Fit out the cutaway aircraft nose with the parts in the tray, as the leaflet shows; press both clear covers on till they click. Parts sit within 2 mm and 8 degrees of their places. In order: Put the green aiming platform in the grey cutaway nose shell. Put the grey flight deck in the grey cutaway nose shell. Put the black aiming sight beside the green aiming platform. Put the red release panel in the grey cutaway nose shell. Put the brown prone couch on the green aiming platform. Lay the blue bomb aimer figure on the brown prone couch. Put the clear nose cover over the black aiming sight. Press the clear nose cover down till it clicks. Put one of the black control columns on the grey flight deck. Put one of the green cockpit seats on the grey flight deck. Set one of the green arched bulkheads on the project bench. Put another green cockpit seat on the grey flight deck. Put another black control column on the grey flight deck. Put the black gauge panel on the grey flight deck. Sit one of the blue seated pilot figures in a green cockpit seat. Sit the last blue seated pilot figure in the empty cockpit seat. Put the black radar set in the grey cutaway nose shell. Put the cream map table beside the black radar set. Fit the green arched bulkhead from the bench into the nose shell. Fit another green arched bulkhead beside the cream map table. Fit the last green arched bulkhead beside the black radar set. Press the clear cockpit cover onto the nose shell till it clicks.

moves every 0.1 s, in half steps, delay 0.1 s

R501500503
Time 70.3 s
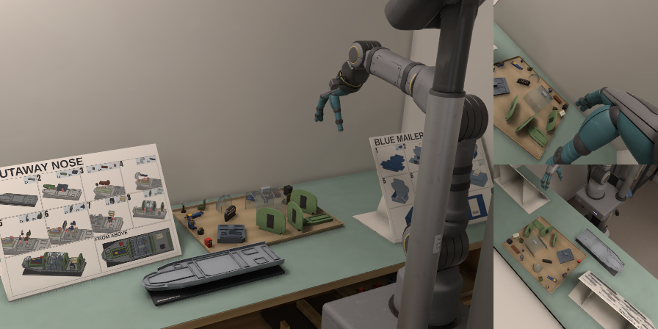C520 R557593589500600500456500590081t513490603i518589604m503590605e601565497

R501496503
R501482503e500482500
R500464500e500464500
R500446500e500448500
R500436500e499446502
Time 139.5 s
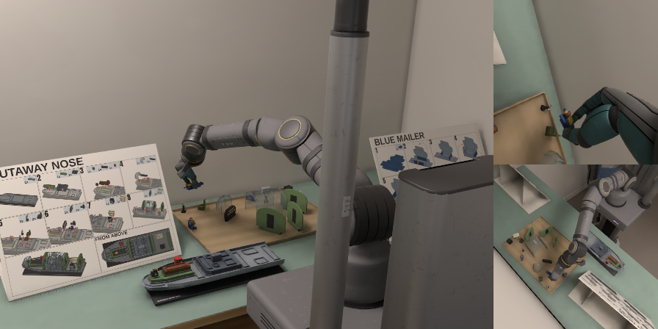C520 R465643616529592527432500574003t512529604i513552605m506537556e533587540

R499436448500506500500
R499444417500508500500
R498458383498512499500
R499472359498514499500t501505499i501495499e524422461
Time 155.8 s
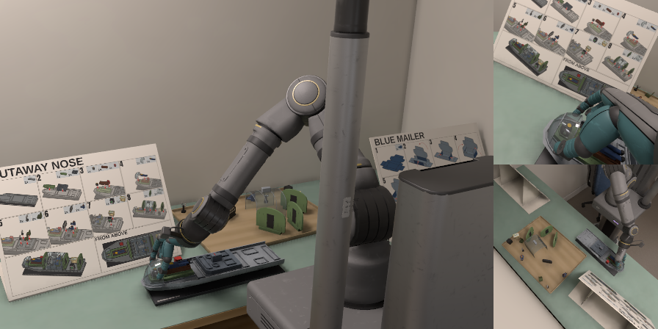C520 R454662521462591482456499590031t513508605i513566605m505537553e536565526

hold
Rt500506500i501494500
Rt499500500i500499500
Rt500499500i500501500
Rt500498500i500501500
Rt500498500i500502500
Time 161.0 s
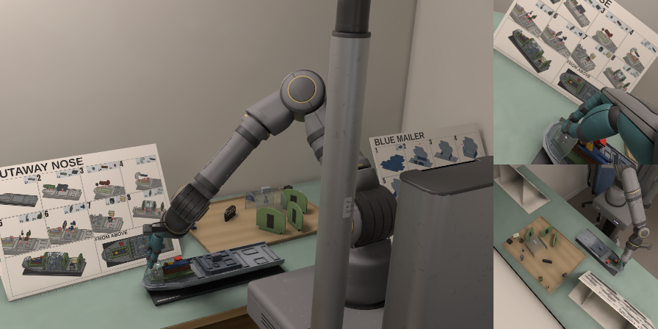C520 R452657518480598492455499589000t518534604i518541605m505536558e531561519

R505524507m500500497
hold
Rm500500498
R505524507m500500498
hold
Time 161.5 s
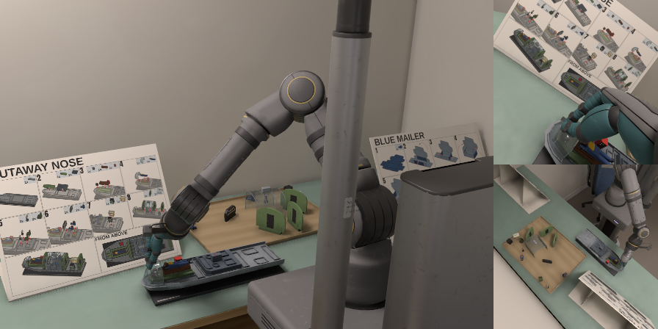C520 R452657518480598491455499589000t519534604i519542605m505537553e531561519

Rm500501498
hold
R505518507
R505510507
R505492507
R505464507
R506452505e522466469
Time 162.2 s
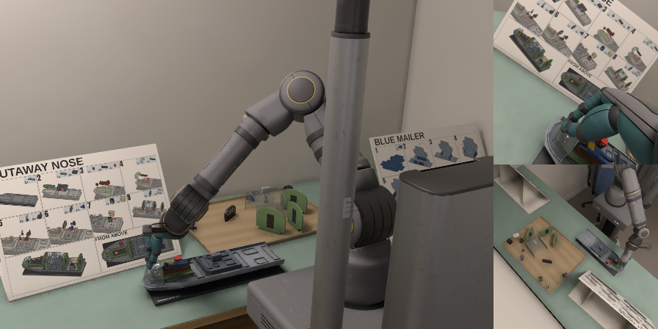C520 R452657519481598491455499589000t518533604i519541605m505537553e532560518

R504460502e510460449
Re495464435
Re486470428
Re486476430
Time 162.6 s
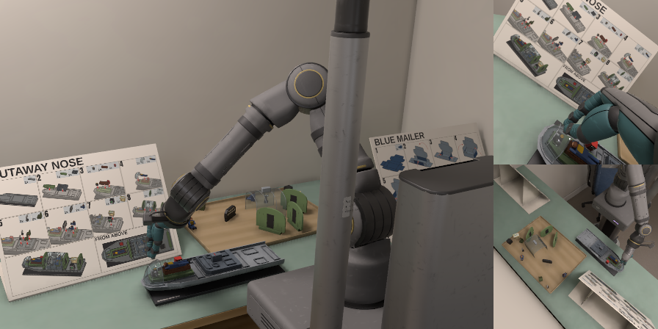C520 R452651519481598492455499589000t514534604i518541605m505537553e533553508

Re486482437
Re486486442
Rt499504499i496497499e488490447
Rt499503499m500500501e489492450
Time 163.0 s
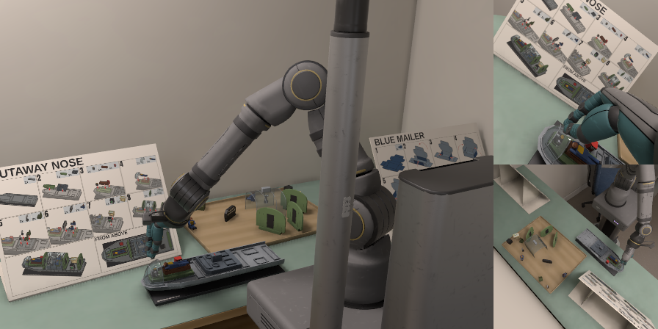C520 R452651519481598491455499589000t514534604i518541605m505537553e531550498

Rm500500502e490496453
Ri500496499m500500503e489498454
Re491500455
Ri501497499m500500502e491500455
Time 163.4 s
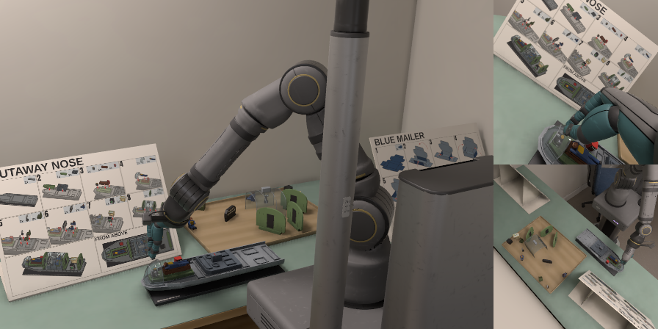C520 R452651519481598491455499589000t513533604i514542605m505537555e529550490

Re491502455
R503482504t500503499i501498499m500499501e504496466
R503448504t500497500i500505501m500499503
R502420505t499490500i498513501m500500505
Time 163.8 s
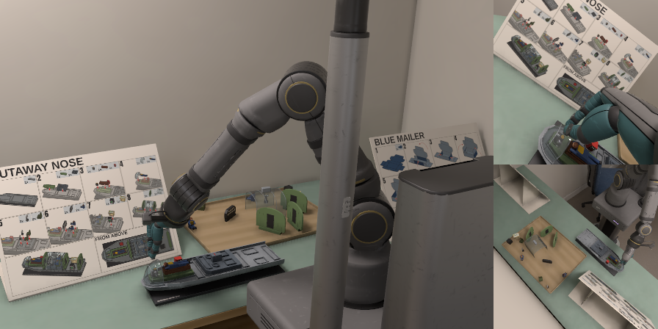C520 R452650519481598491455499589000t513533604i515543605m505537557e530549484

R501412512502500501500t499488500i498515500m500500505
R503416526507496504500t500490500
R505420547513490506500
R507420575521486511500i499502500
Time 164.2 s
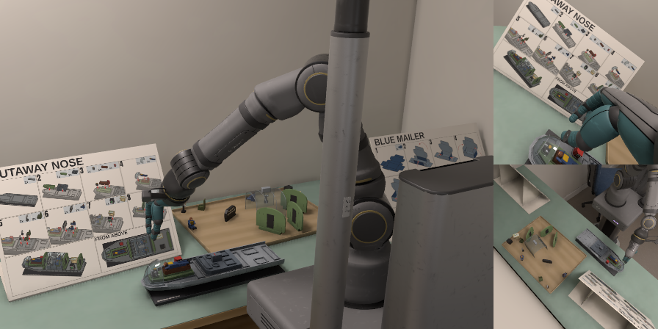C520 R452633522479598494453495588013t512521604i513557605m505537562e539545486

R508422600531482513500
R508430618543482512500
R509438630550482507500t500501500
R509448634554484500500
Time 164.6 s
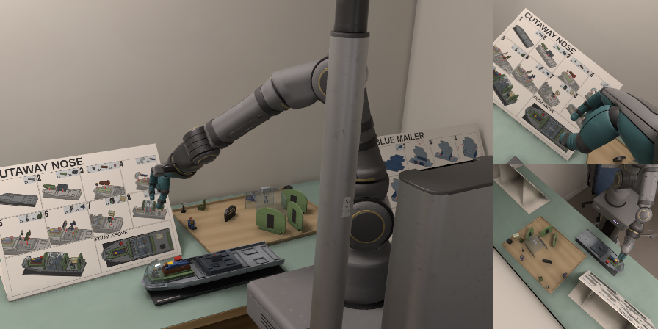C520 R453621541473595513446473579014t513521604i513558606m505537562e544544487

R508456636555488492500
R506464637556490486500
R505470639554492478500
R504476640549492469500
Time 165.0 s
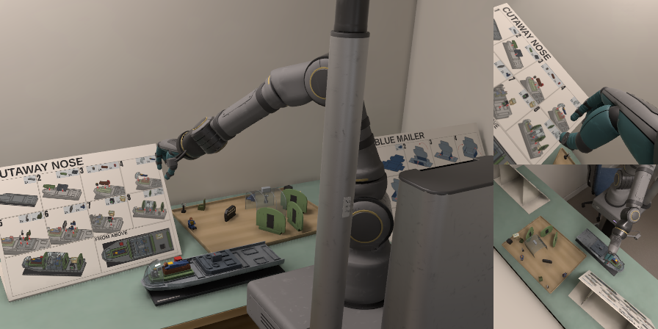C520 R454615563476589538439456566013t513522604i513558606m505537562e538546491

R503480642545492460500e428534527
R505488643537492452500
R503496642529490447500
R501500641523486445500
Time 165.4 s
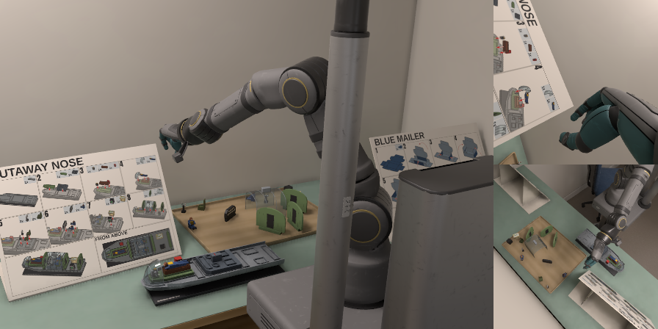C520 R456612588495581559426458552013t513522604i513558606m505537562e524554495

R498506640516482441500
R498516633511480443500
R501534623504480446500
R504548605499482457500
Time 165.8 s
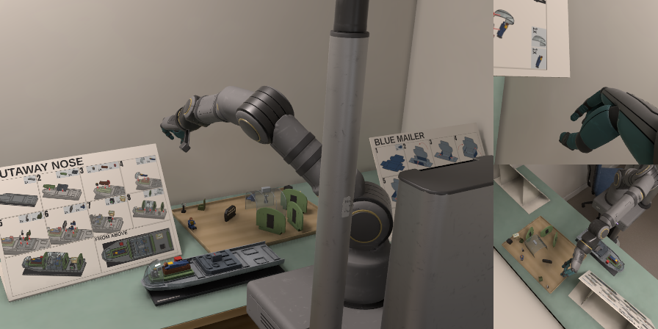C520 R456614614517573566409485539013t513522604i513558606m505537562e509572506

R504558578497486470500
R503564548498490481500
R502570523
R502580510
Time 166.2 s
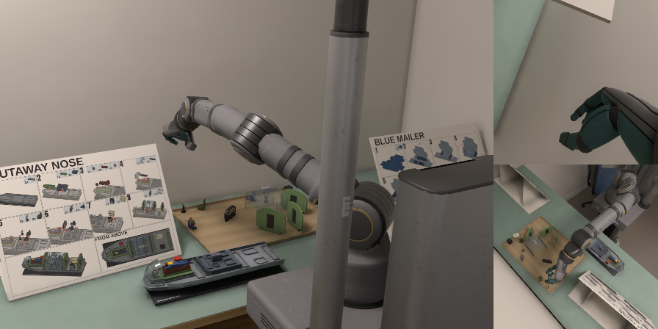C520 R457623625523571567406500533013t513522604i513558606m505537562e509585518

R501600503
R502620501
R502632501
R502628501
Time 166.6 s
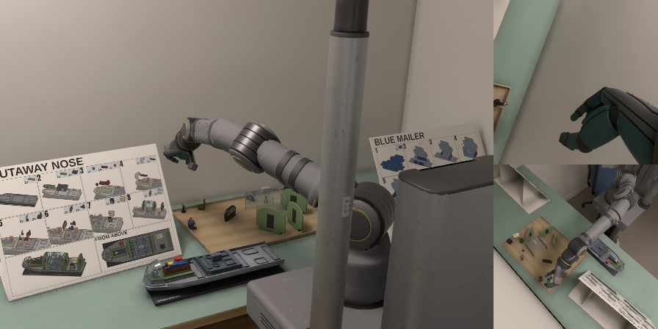C520 R457643625523570567406500533013t513522604i513558606m505537562e508591520

R502610501
R501584498
R503558499
R501534498
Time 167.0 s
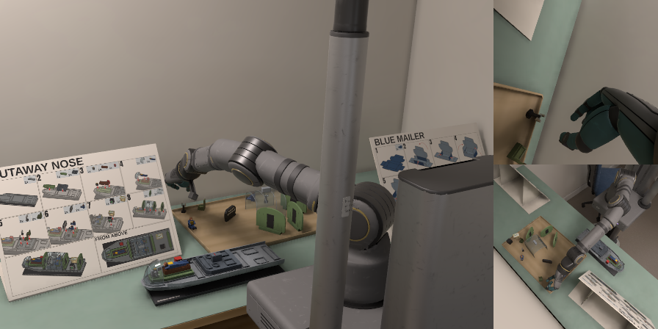C520 R457660625523570567406500533013t513522604i513558606m505537562e508599523

R502516501
hold
hold
hold
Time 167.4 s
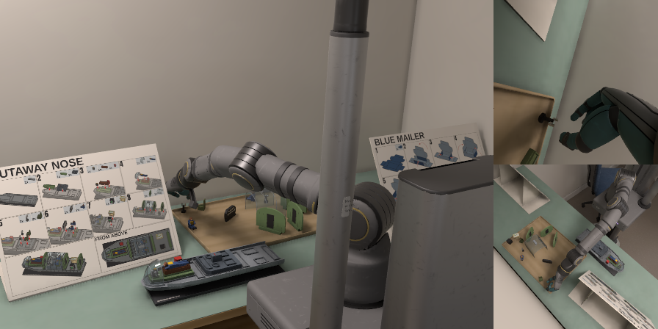C520 R457662625523570567406500533013t513522604i513558606m505537562e508600523

R502502501498500499500
R503510504
R503522504
R504530502
R502530501
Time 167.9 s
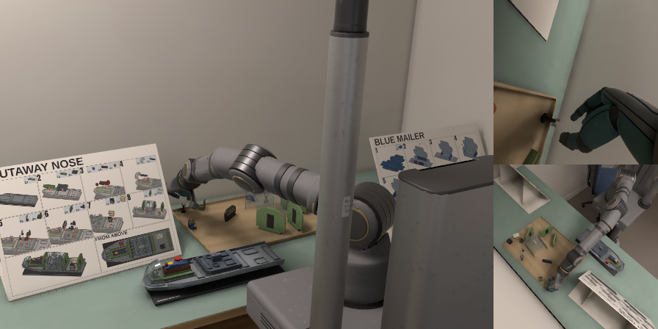C520 R457665626524571567406501533013t513522604i513558606m505537562e508603524

R500522500
R502512501
R502504501e508496506
Re511490510
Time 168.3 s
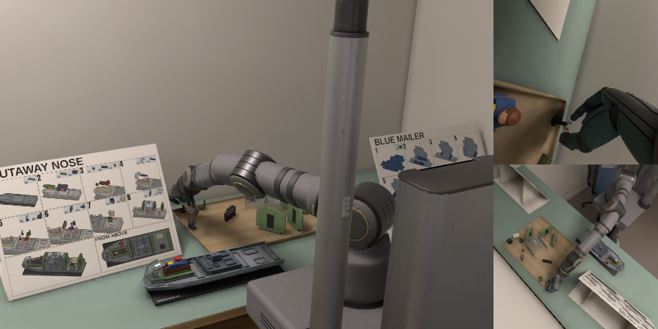C520 R457668626524571567406501533013t513522604i513558606m505537562e509605525

hold
Re511490510
hold
hold
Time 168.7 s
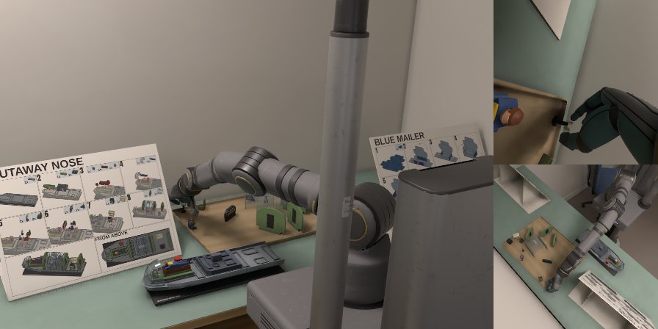C520 R457669626524571567406501533013t513522604i513558606m505537562e511603527

Rt500503500i500496500e509494509
R500500500t500504500i500495500
Rt500504500i500494500
Rt500504500i501494500
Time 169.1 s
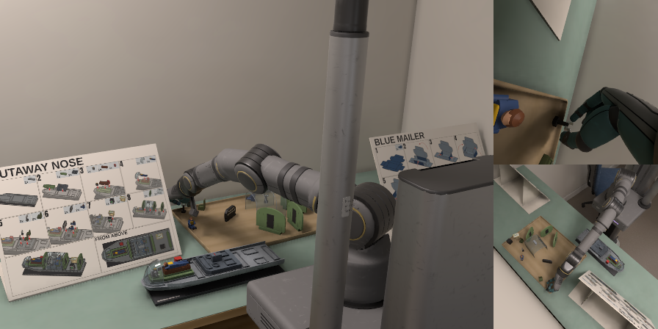C520 R457669626523571567406500533008t513525604i513554606m505537562e512603528

Rt500504500i501494500
Ri501494500
Rt500501500i500497499
Rt501506498i501492497m500500499
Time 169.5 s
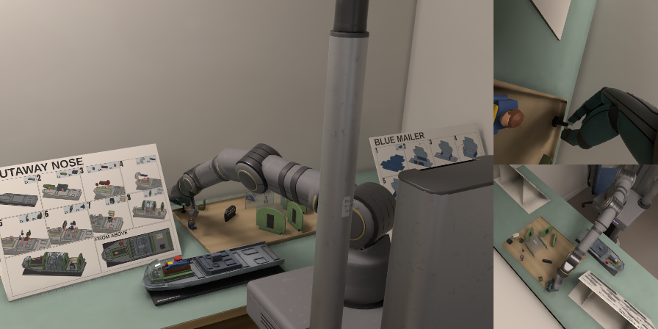C520 R457669626523571567406500533004t513526605i513550607m505537562e512603528

R503498499t501510497i502489496m500500497
R503488499t501511496i502490496
R502472501t501512496i502489496m500500497
R502448501m500500497
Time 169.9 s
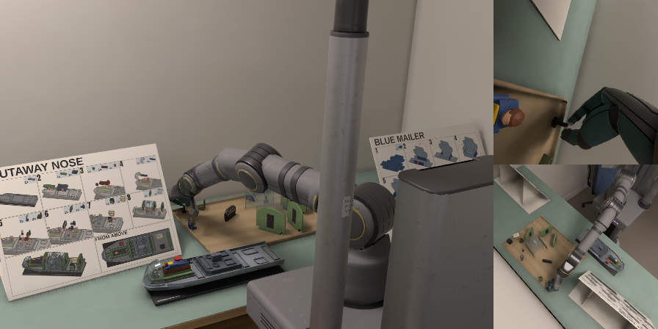C520 R457668626523571567406500533003t513527604i514549605m505537560e512601528

R502422501t501511497
R502392501m500500497
R500370500
R502358501
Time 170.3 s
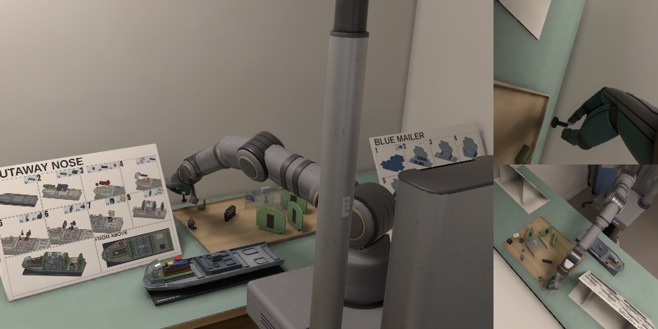C520 R457654626523571567405500533003t513527604i514549605m505537556e513591526

R503358499m500500498
R503376499
R503396495
R507420486500504500500m500501498
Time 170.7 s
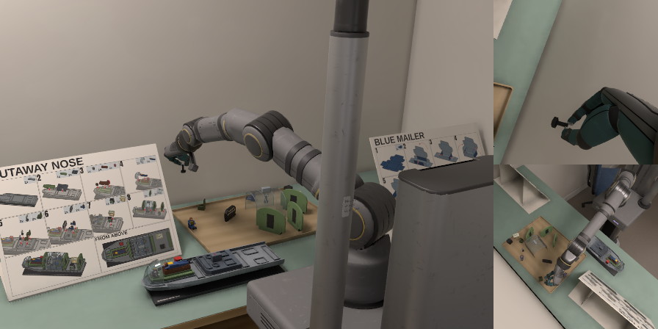C520 R457629625523571567405500533003t513527604i514549605m505537554e516581524

R511434470500508500500
R516450441500516500500
R522464411500524500500
R532484382500532500500
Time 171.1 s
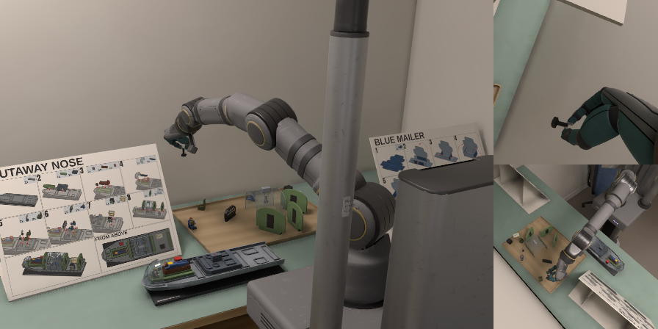C520 R459620617528571565408500540004t513527604i514549605m505538553e515571514

R539502363500538500500
R544520354500540500500
R545530352500540500500
R544540354500540500500t502512496e472522345
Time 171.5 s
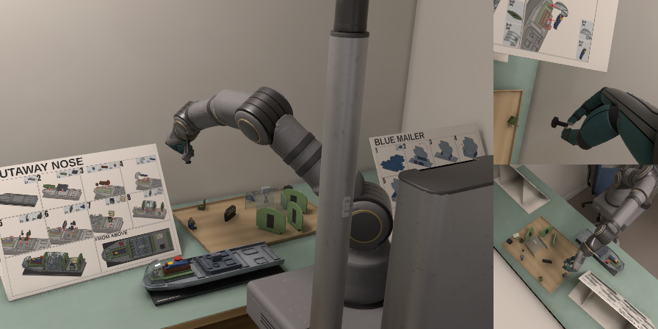C520 R466622592541571557419500558004t513527604i514549605m505538553e510565488

R543548356500540500500
R542556358501540498500
R540562361501540498500
R540570366501538498500
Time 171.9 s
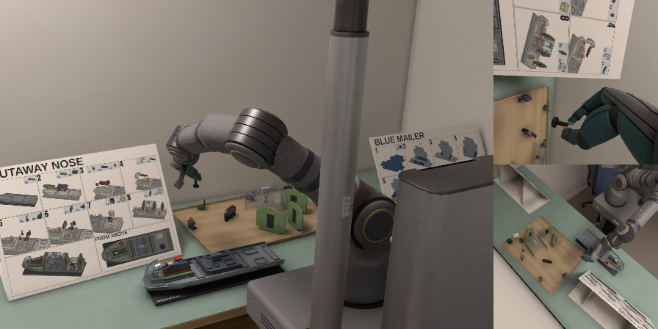C520 R473630571551571548432500573003t513527604i514549606m505538553e508571464

R537576371500536500500
R534582383500532500500
R530584399499528497500
R523580427499522497500
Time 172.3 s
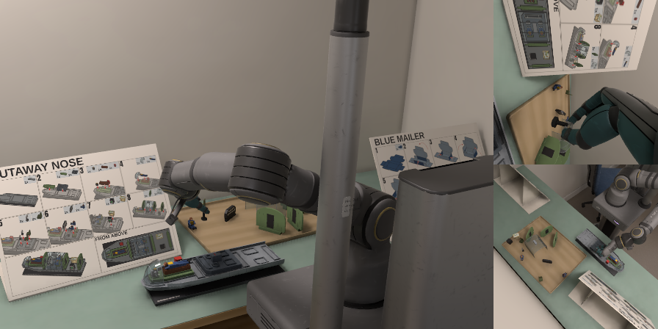C520 R480645546561571536450499586003t513527604i514549606m505538553e510581449

R515568452498514499500
R509552478500508500500
R504536491
R503520499
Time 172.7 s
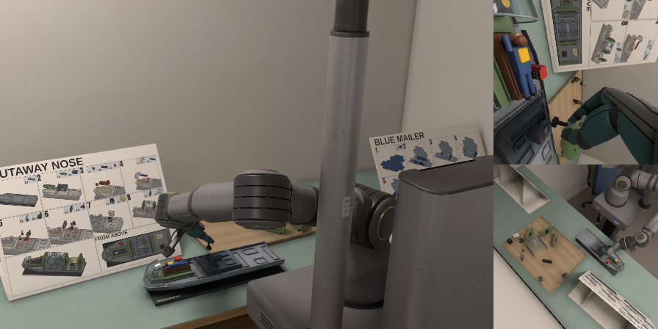C520 R482654540563571532455500589003t513527604i514549606m505538553e509587446

hold
hold
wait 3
R499500502
hold
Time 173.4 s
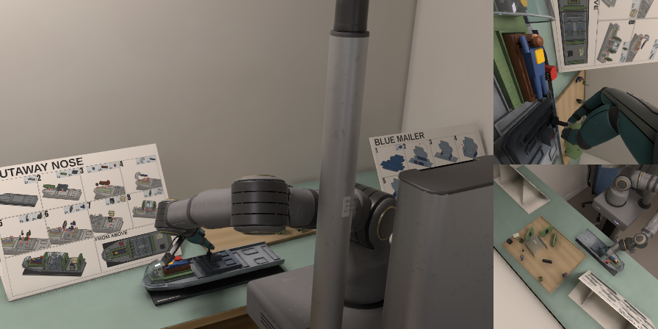C520 R482656540563570532456500590003t513527604i514549606m505538553e509587446

hold
R501500503
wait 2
R501500503504500502500
R503502504509502504500
R503504504
